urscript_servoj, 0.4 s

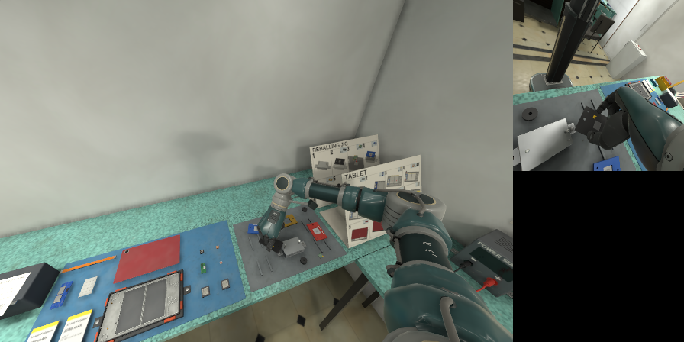R joints 67 59 -83 92 117 -82 -101, 429 -215 72, -3 3 -100, -60 80 5, 25, tips 14 18 125, 14 70 125, 6 45 64, -10 43 57, -22 42 52. Torso joints 768. Base. Camera 135 -37 651, 75 -29 -60, -37 -93 0
servoj([1.1621, 1.0321, -1.4552, 1.6020, 2.0447, -1.4380, -1.7666])
rq_move(188)
set_thumb([0.014, 0.018, 0.125])
set_index([0.014, 0.070, 0.125])
set_middle([0.006, 0.045, 0.064])
set_ring([-0.010, 0.043, 0.057])
set_little([-0.022, 0.042, 0.052])
set_torso([0.768])
set_base([0.000, 0.000, 0.0000])

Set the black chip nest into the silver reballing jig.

servoj([1.1427, 1.2325, -1.4656, 1.7595, 2.0370, -1.1136, -1.3991])
rq_move(229)
set_thumb([0.017, 0.044, 0.117])
set_index([0.018, 0.048, 0.119])
set_middle([0.006, 0.045, 0.063])
set_torso([0.767])
set_base([0.000, 0.000, 0.0002])
